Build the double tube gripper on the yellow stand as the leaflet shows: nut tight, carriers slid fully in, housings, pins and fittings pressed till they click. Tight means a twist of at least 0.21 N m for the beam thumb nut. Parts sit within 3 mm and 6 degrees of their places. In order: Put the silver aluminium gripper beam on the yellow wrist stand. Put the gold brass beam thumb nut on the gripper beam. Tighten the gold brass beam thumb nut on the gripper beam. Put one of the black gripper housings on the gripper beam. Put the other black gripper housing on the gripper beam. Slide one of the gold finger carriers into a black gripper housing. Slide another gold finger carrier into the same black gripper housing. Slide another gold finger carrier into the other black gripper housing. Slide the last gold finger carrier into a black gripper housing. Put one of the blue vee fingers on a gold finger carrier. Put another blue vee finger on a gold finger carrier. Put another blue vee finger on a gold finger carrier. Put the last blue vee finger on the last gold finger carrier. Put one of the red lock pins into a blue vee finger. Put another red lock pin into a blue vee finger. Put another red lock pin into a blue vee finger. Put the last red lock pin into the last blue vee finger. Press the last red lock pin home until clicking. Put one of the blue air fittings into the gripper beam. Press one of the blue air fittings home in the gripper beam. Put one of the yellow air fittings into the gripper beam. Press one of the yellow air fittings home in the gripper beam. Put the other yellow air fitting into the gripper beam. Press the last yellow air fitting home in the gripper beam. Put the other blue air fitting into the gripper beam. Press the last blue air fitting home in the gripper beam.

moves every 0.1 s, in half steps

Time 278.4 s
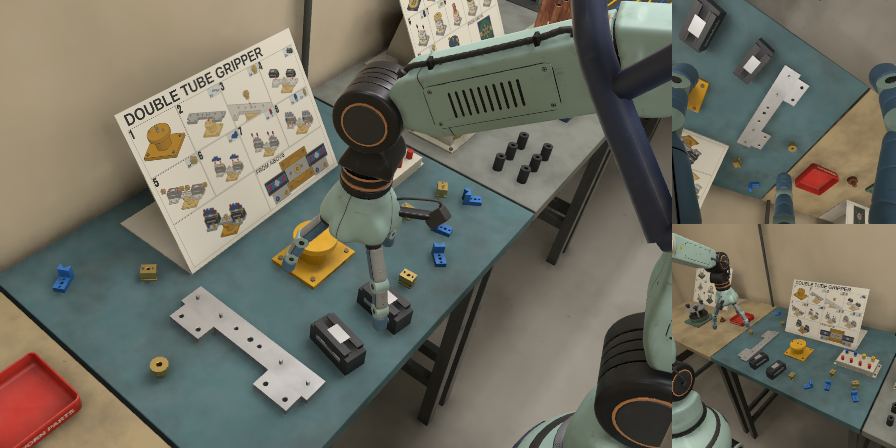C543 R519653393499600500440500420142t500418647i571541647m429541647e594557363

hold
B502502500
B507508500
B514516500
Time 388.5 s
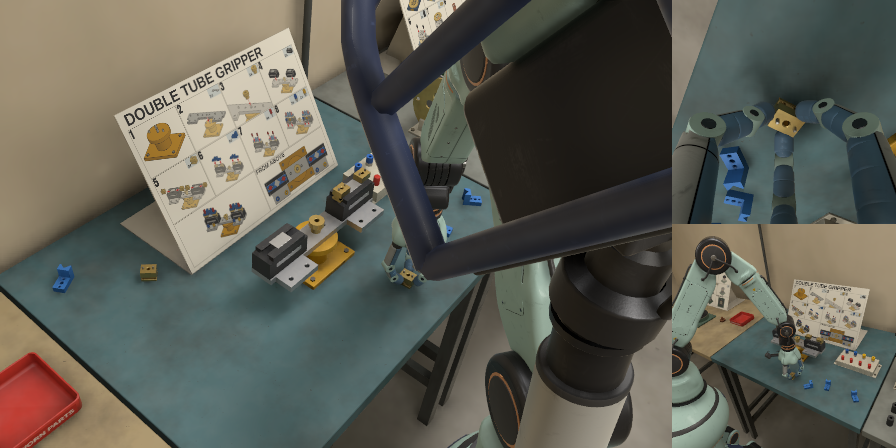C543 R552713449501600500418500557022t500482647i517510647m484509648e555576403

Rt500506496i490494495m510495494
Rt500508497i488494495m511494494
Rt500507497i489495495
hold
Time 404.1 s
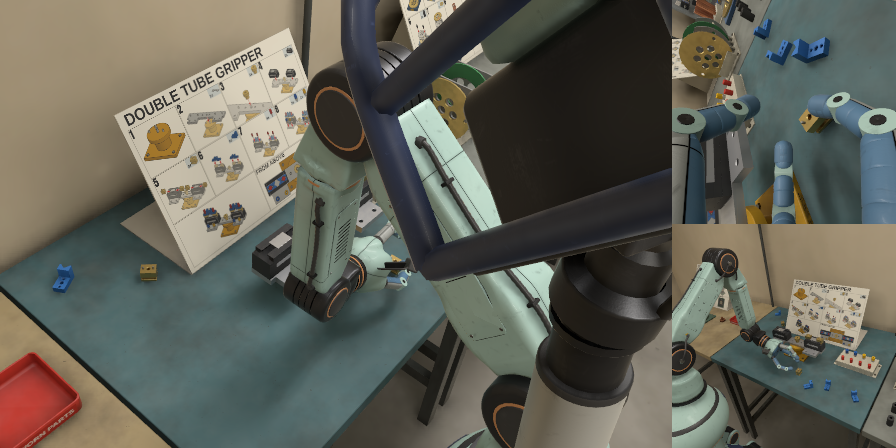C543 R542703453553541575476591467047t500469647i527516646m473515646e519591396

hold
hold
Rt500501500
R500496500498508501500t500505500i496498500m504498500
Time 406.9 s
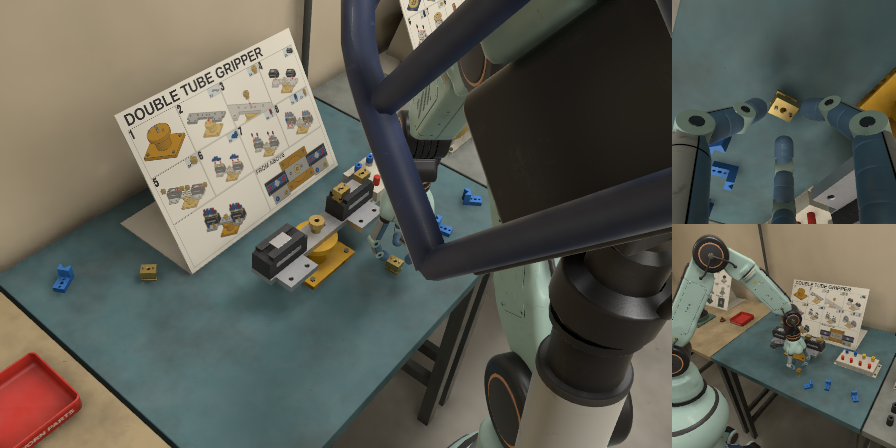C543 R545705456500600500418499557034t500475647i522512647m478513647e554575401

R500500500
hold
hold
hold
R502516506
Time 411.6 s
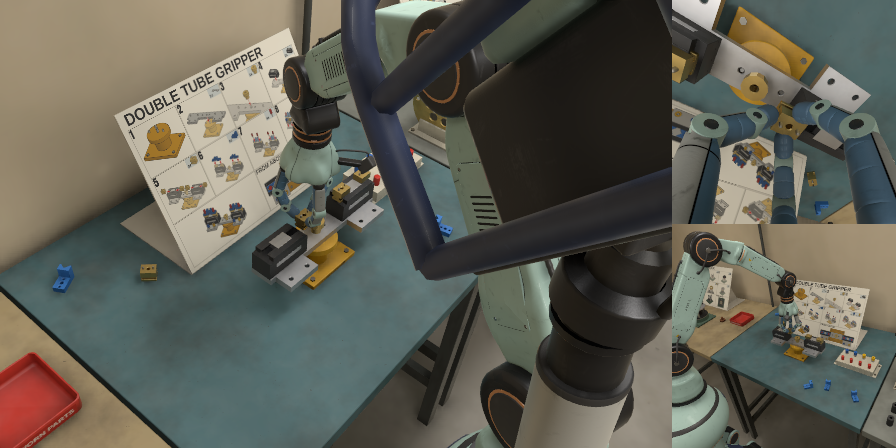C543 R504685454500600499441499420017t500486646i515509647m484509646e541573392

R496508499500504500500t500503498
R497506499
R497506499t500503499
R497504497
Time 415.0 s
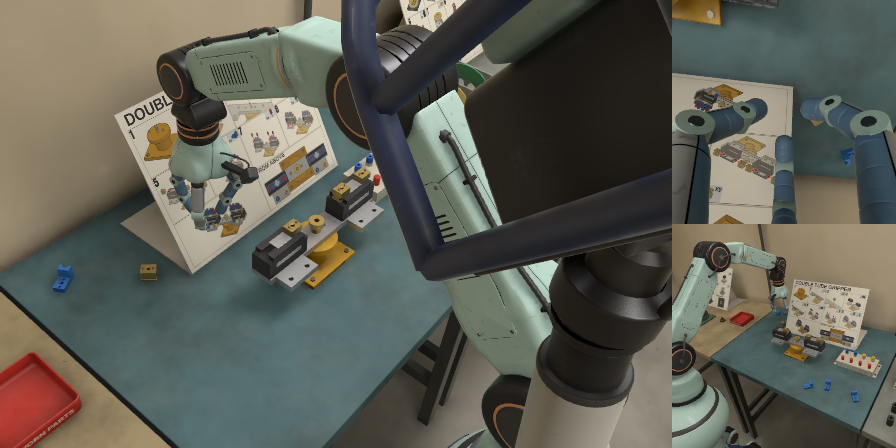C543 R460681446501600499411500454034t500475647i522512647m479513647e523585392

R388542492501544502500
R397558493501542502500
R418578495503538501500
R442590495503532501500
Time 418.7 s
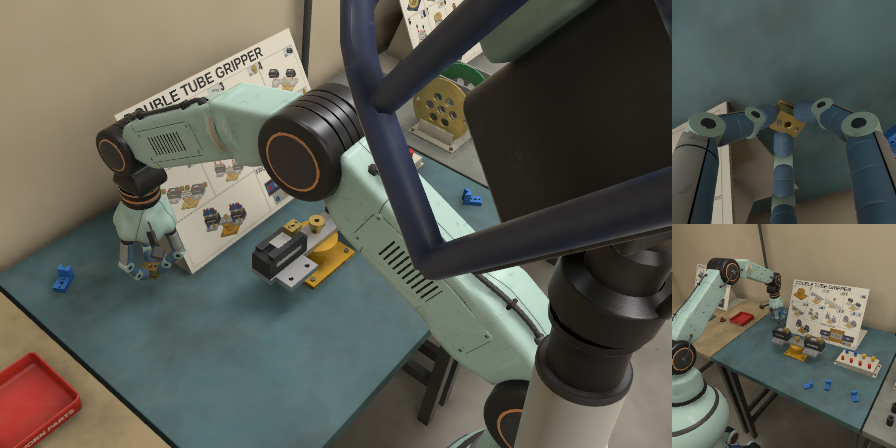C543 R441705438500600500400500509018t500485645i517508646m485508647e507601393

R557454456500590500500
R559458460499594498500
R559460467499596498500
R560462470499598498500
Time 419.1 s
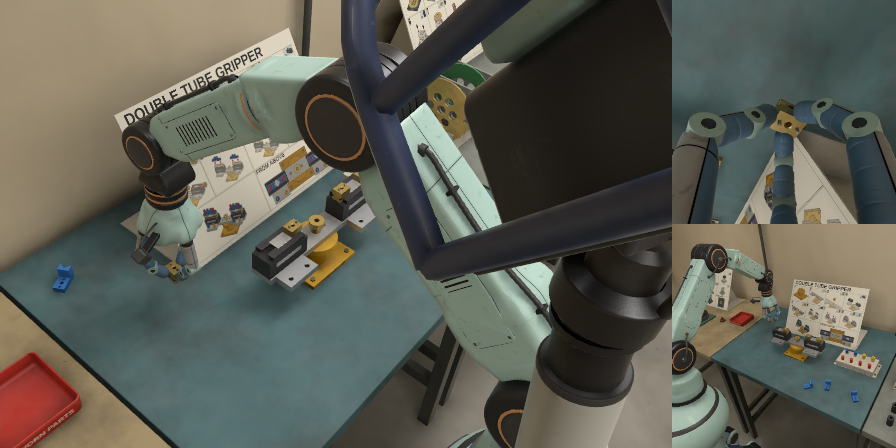C543 R455695428499600501435499576018t500485645i517508646m486508646e517586386

R563464474497598499500i487496494
R564466477497596499500
R568464483499596498500
R570466490499594498500
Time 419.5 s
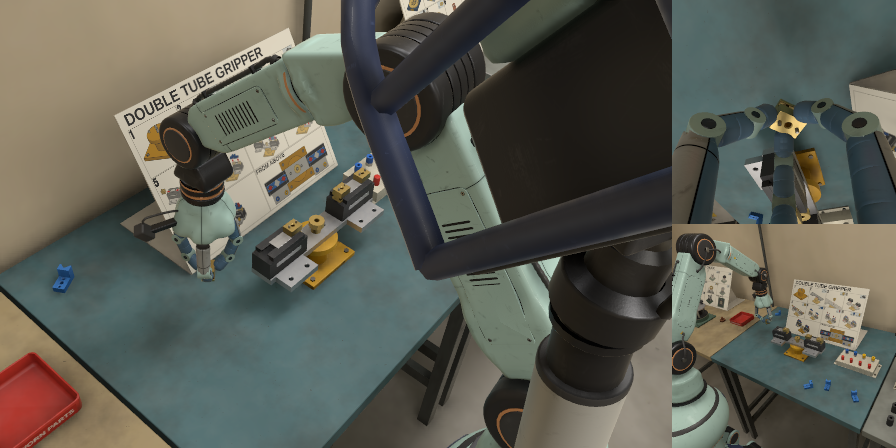C543 R469687423499600500502500600018t500485645i516509646m485508646e528575381

R574474508499590498500
R573482525499582498500
R551492536499558498500
R529502537499536498500
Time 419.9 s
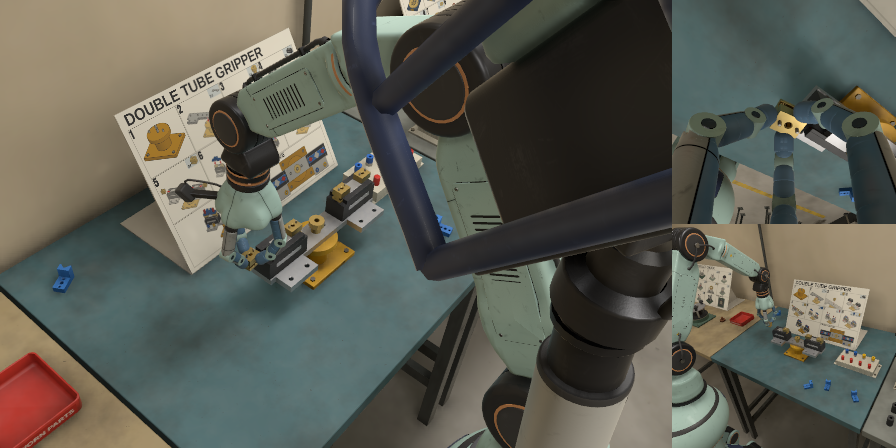C543 R483683426499600500554500584018t500485645i516509646m485508646e536570380

R511504522502518499500
R502502508502506499500t500504498i487497494m513497494
hold
hold
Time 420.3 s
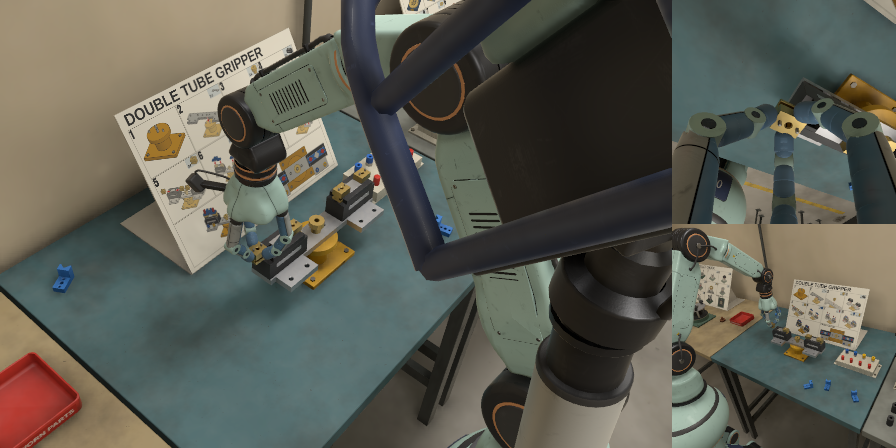C543 R485684430500600500564500577018t500485645i516509646m485508646e536570381

Rt500503499
hold
R500502500
R498506501
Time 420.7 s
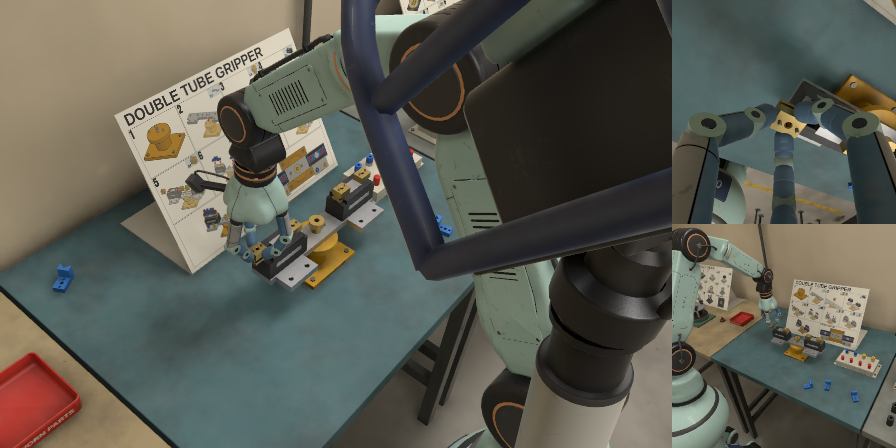C543 R485684430500600500563500577018t500485646i516509646m485508646e536570381

R499508503
R499508503
R501506502
R501506502
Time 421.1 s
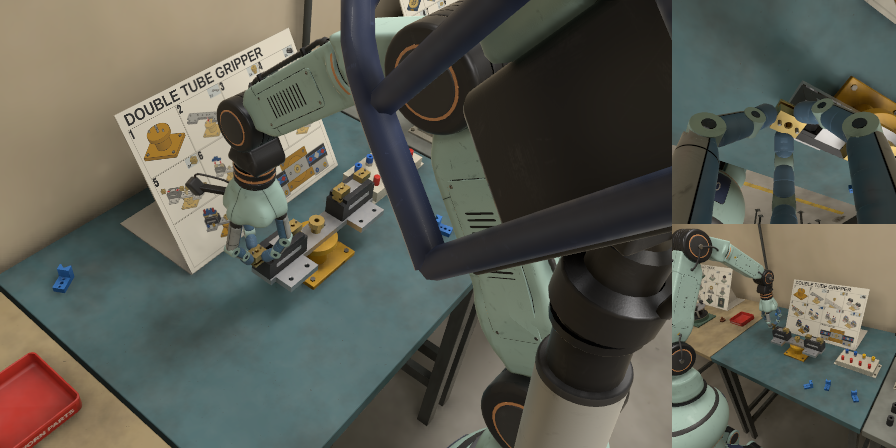C543 R485686431500600500563500577018t500485646i516509646m485508646e535571382

R503504503
R504500507i486497494m513498495
R507500508
R507500508
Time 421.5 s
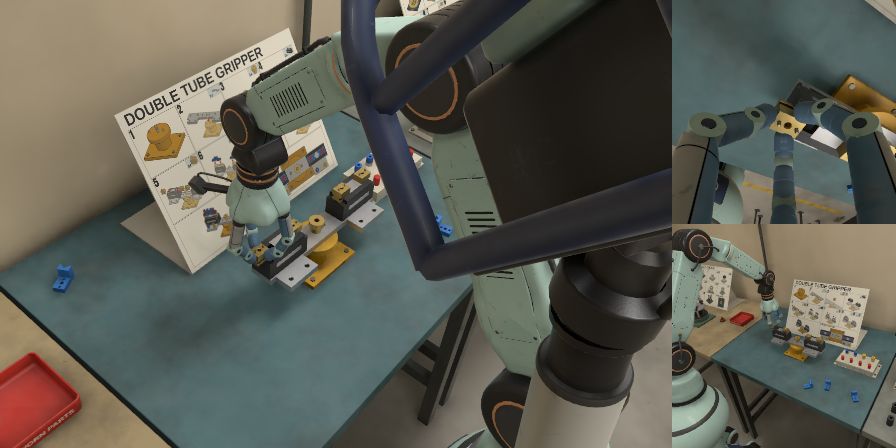C543 R486686432500600500563500577018t500485646i516509646m485509646e536571382

R507500510
R507500510t500503499
R507500508m513498494
R507500508
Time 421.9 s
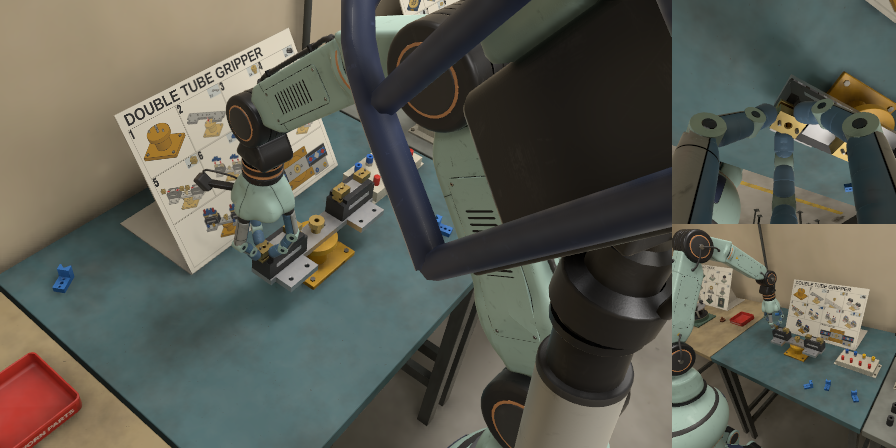C543 R487686434500600500563500577018t500485646i516509646m485509647e536571383

R507500508
R505500509
R505500509
R507500508
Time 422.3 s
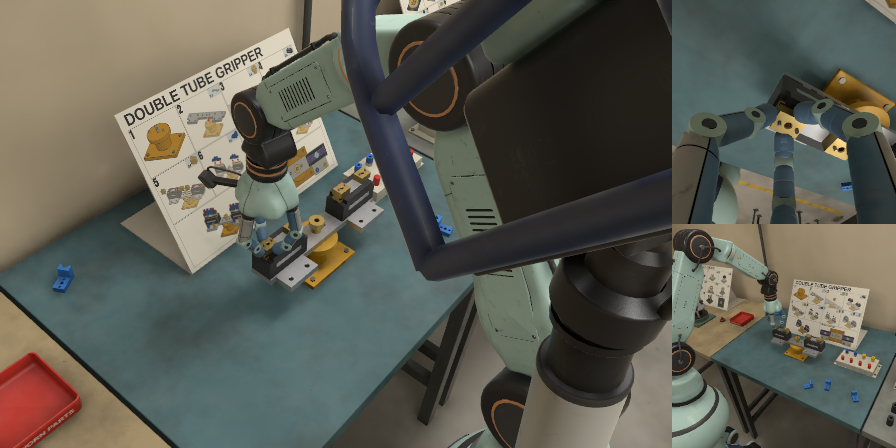C543 R489686436500600500563500577018t500484646i516509646m485508646e536571384

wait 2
R501500502t500502499i490498496m510498496
R500498500t500501500i496500499m504500499
R501496502t500499500i501501500m499501500
R501496502t500497500i503502500m497502500
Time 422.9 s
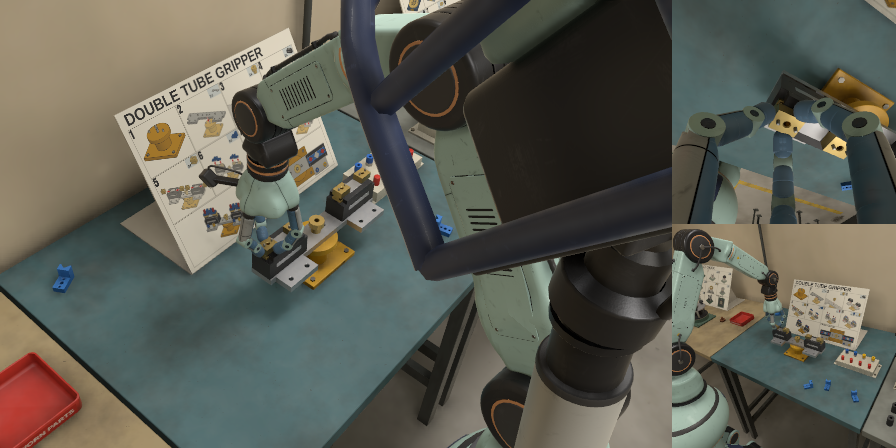C543 R489686436500600500563500577021t500482647i517509646m483508647e537571384

R500490500t500496500i503502500m497502500
R503482501t500500499i500500499m501500500
R516468505500496500500t500494500i504503500m496503500
R537460511500490500500i503502500m496503500
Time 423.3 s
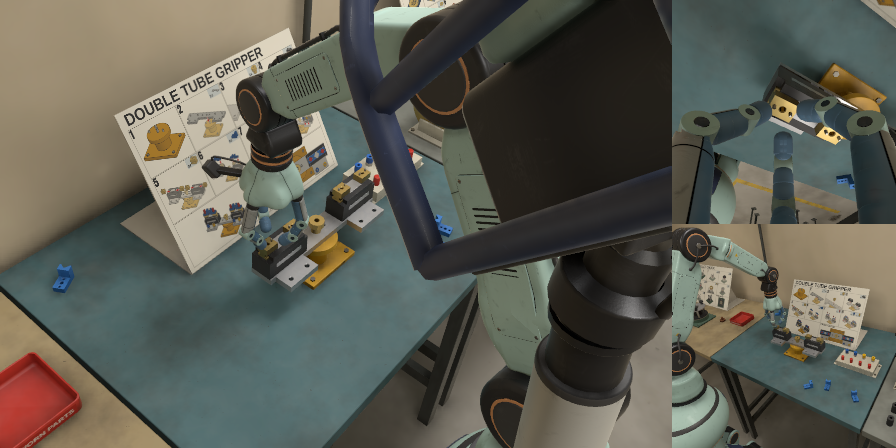C543 R491680437500600501562500579028t500478646i520511646m481510647e539570383

R571472524498482501500i503503501
R599494533498476501500t500498500
R611512540500470500500m499501500
R613524539499466498500
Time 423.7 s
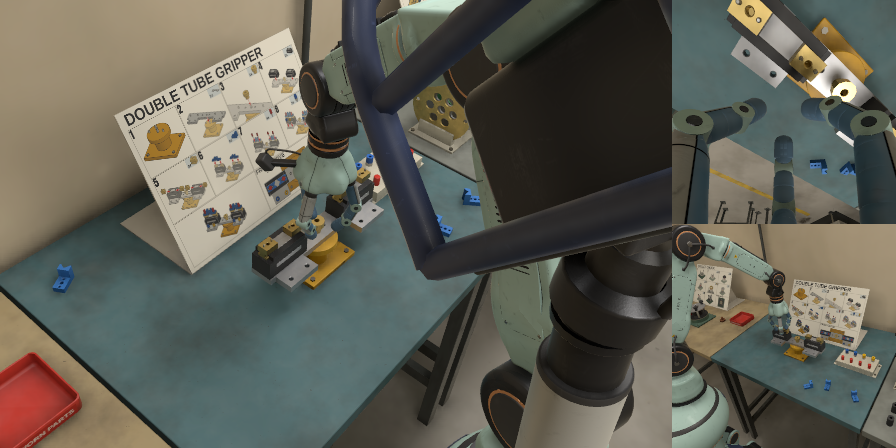C543 R513680444499600500545501589035t500474646i522513647m478512647e547566382

R611530540501462497500i501500500
R611536538502462499500
R611542538500462500500
R609544539499462498500
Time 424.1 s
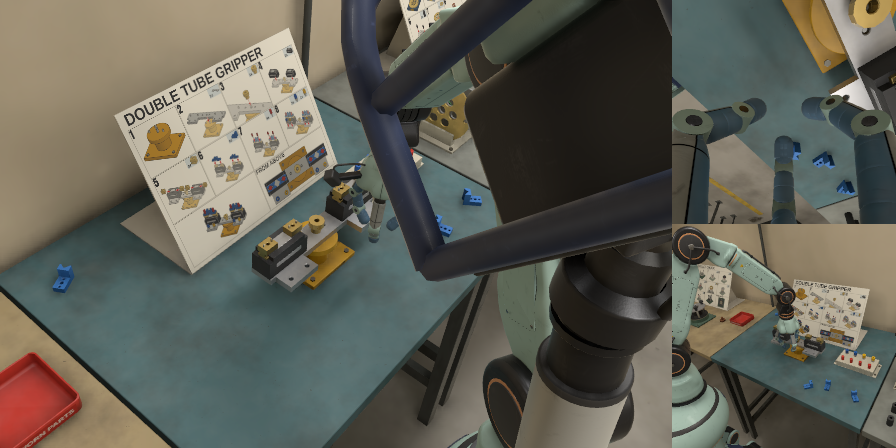C543 R537688453499600500518501598035t500474646i523513647m478513647e553567388

R606548537501462497500
R606552535501464497500
R602554537502470499500
R593554535502474499500
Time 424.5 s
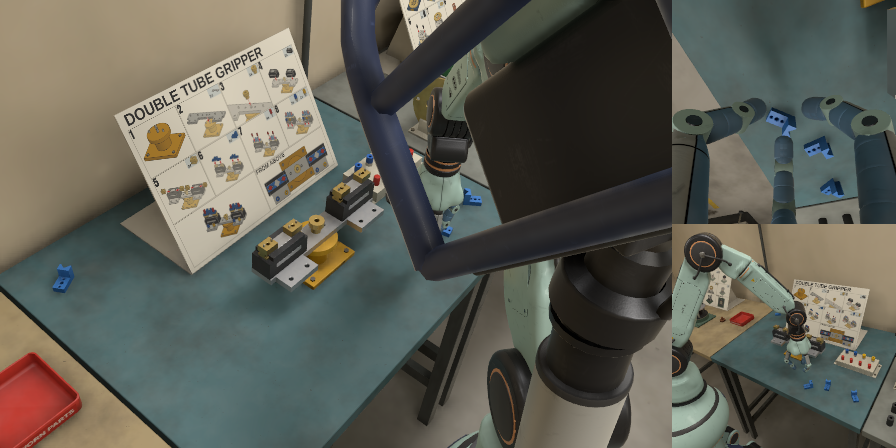C543 R559699461499600500494500600035t500474646i523513647m478513647e559572399

R569548524499482498500
R542536514499490498500
R519520507
hold
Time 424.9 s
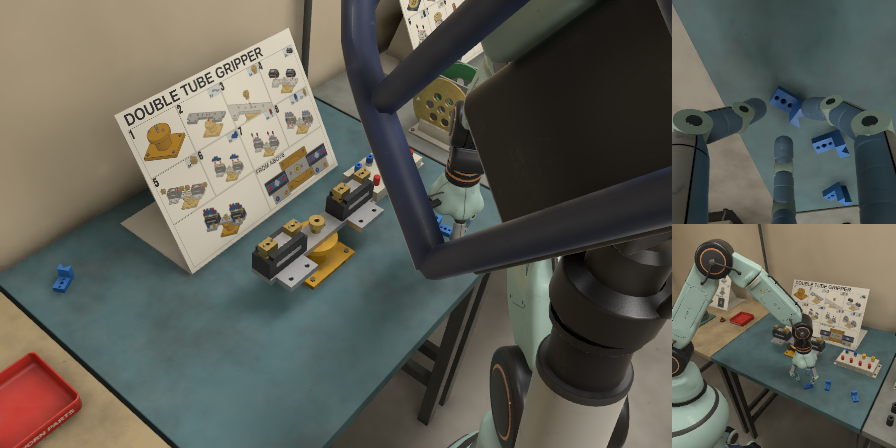C543 R567705464500600499487500599035t500474646i523513647m478513647e563577406

hold
hold
R501512502502502499500
R501526504502504499500
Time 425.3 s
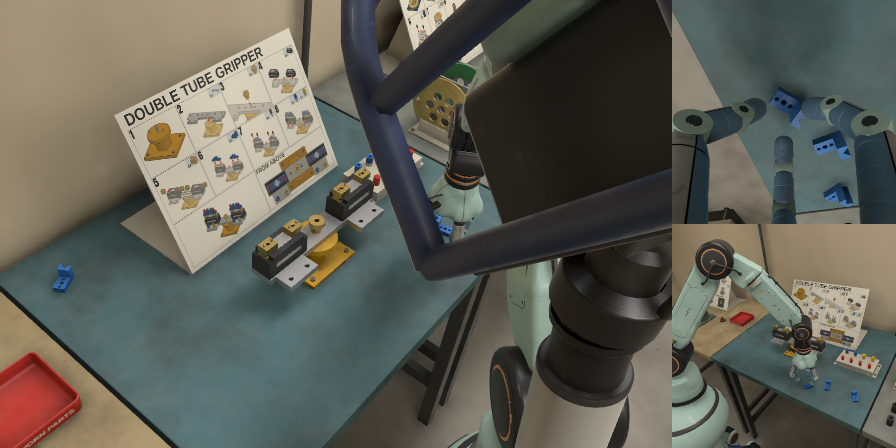C543 R568706464500600500487500599035t500474646i523513647m478513647e563577407

R501536502500504500500
R500540500
R500536500
R500526500
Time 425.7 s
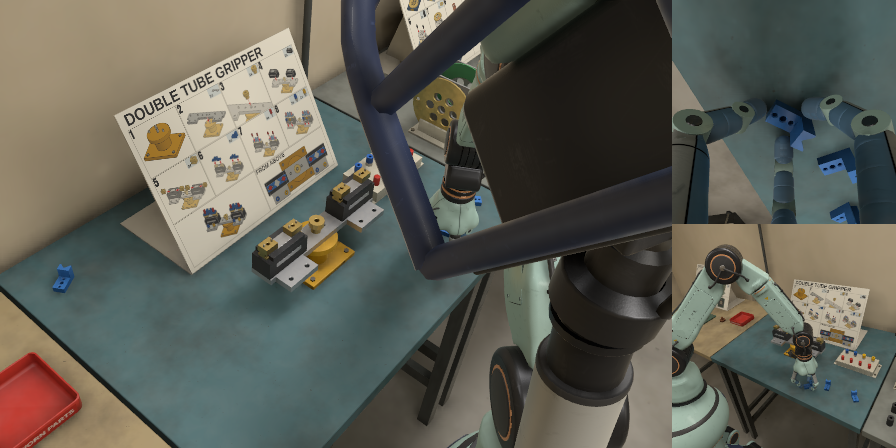C543 R568715464500600500489500599035t500474646i523513647m478513647e563582412

R500514500
hold
Ri500501500
R500504500t500505500i496498500m504498500
hold
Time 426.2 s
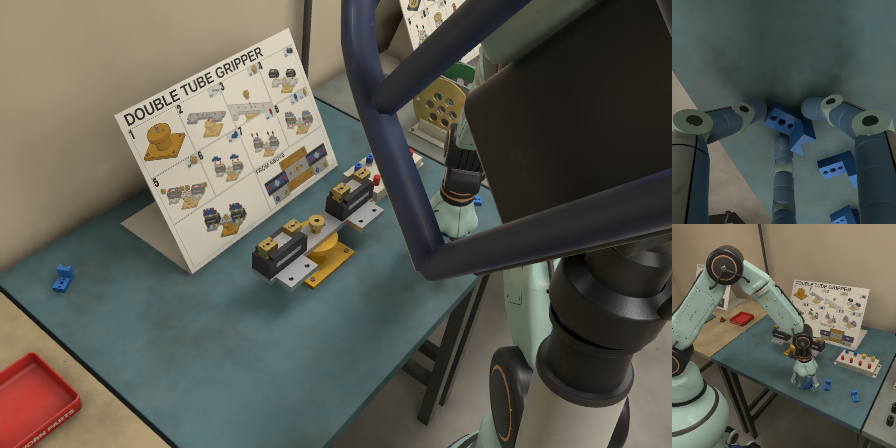C543 R568716464500600501489500599034t500475646i522512646m478512646e563583412

hold
Rt500505500i496498500m504498500
Ri496498500m504498500
Rt500505500
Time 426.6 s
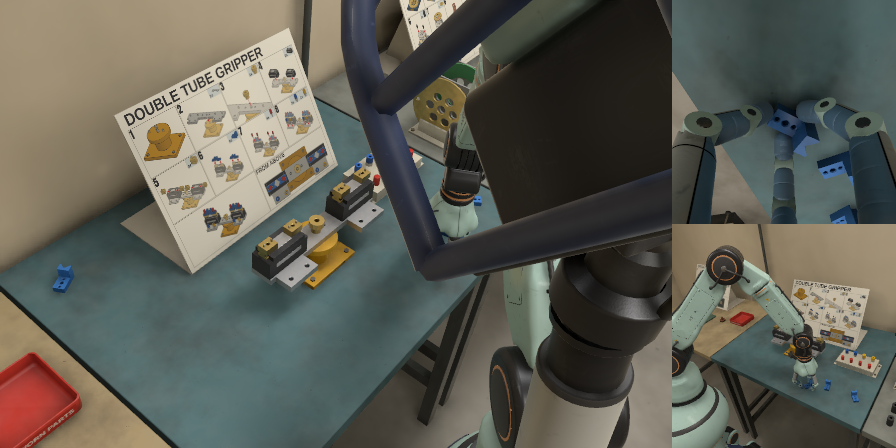C543 R568716464500600500489500599024t500481646i518510646m482510646e563583413

Rt500505500i496498500m504498500
Rt500502499i497499499m503499499
Rt500503498i493496497m507496497
Rt500504497i491496495m509496495
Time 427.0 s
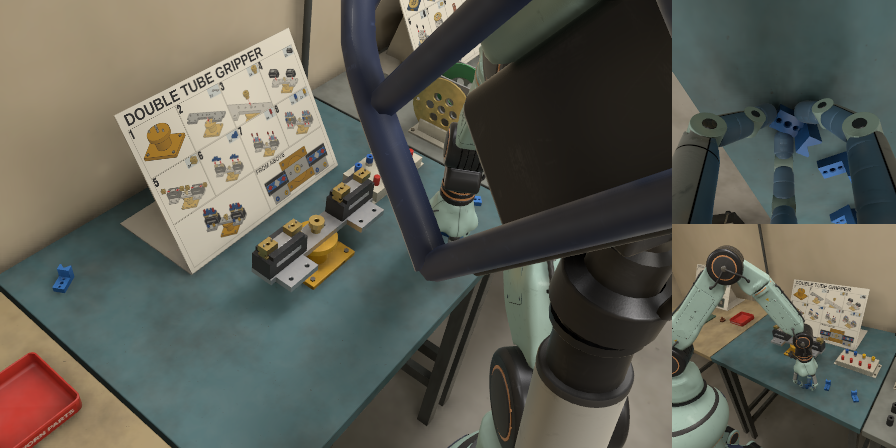C543 R568716464500600500489500599020t500484646i516509646m484509646e563583413

Ri492496496m508496496
hold
Ri493497497m507497497
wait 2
R499492498500500500500
R496478499
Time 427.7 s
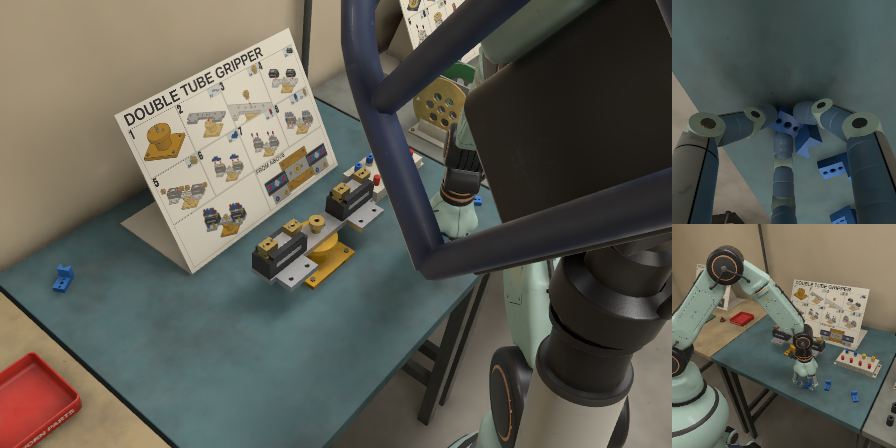C543 R568715464500600500489500599018t500485645i516508646m484508646e563582412

R480460504500508500500
R461444508500516500500
R437430512500528500500
R417420516500540500500i492498497m508498497
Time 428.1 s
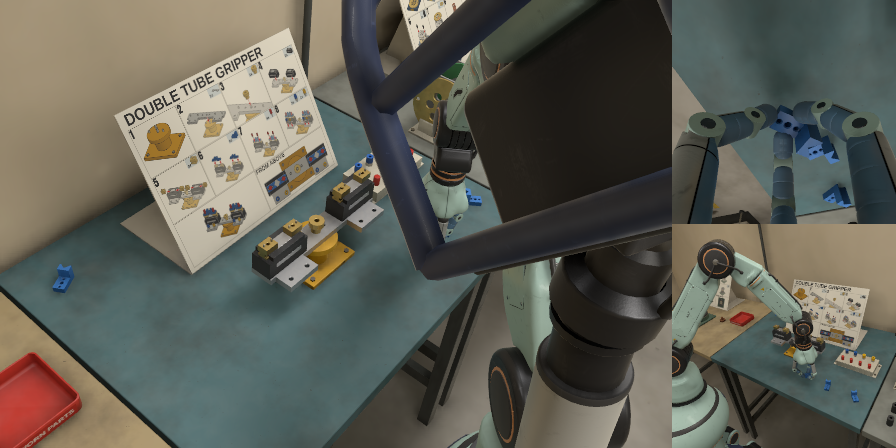C543 R559704466500600501501499600018t500485645i516508646m484508646e560577406

R407418519498548501500
R406422520498550501500
R402424521500552500500t500503499m508498497
R399430520500550500500
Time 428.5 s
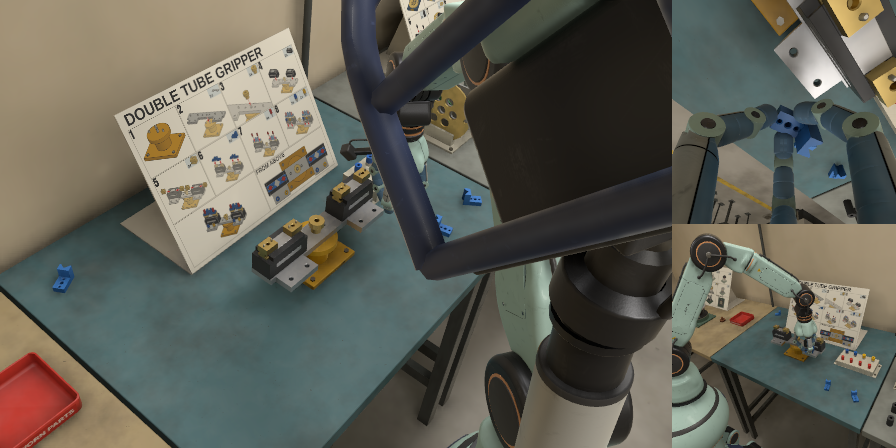C543 R539686470500600501537499593018t500485645i516509646m484509646e553574399

R401442519500544500500
R409458517498536501500
R433488513499524503500
R461512508501512502500t500502499m509498496
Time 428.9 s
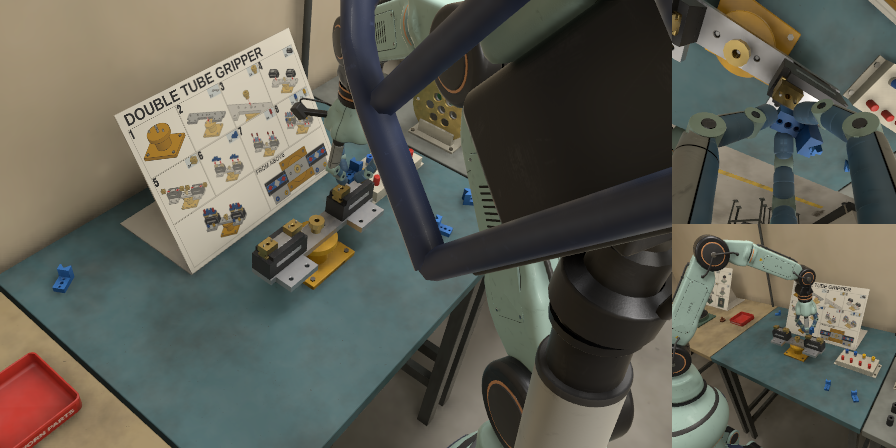C543 R520678473500600500560500580018t500485645i516509646m484509646e547576400

R484514503
Ri491498496
hold
hold
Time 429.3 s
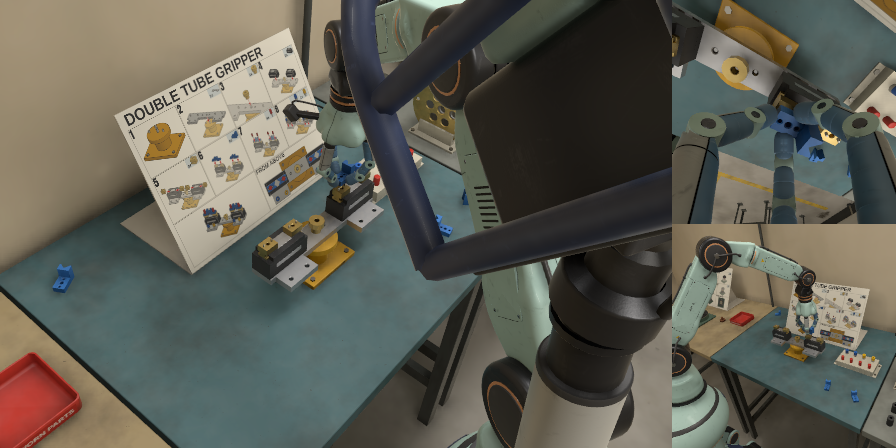C543 R517679473500600500562500579018t500485645i516509646m485509646e546577401

hold
hold
R502502499500502500500
R502504499
R504506499
